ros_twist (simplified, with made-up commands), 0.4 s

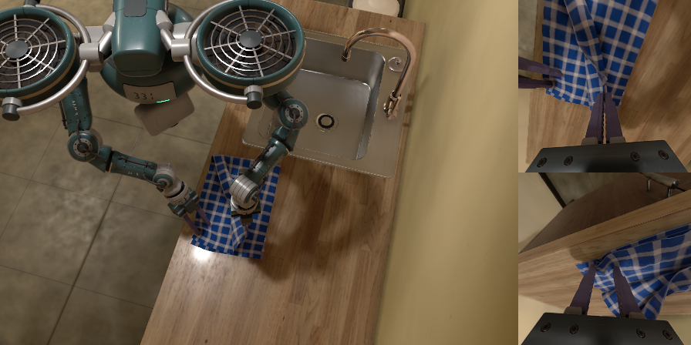R 340 85 18, 36 36 -86, -71 71 0, 32. L 360 219 91, 0 0 -100, -10 100 0, 3. Camera 873 231 1458, -44 2 -90, 5 100 0

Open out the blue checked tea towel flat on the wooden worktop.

right_twist: {linear: {x: 0.001, y: 0.001, z: 0.000}, angular: {x: 0.00, y: -0.02, z: 0.00}}
right_gripper: {position: 0.026}
left_twist: {linear: {x: 0.000, y: 0.000, z: 0.000}, angular: {x: 0.00, y: 0.00, z: 0.00}}
left_gripper: {position: 0.005}
